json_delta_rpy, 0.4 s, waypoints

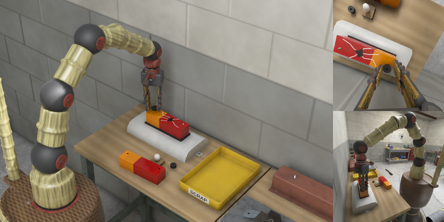R 642 129 135, 0 -1 -100, -52 85 -1, 34. Camera -635 -1319 1460, 56 60 -57, 73 -68 0

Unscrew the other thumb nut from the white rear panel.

{"arm": {"position": {"x": 4.9, "y": 2.6, "z": -0.3}, "rotation": {"roll": -0.1, "pitch": 0.1, "yaw": -58.1}}}
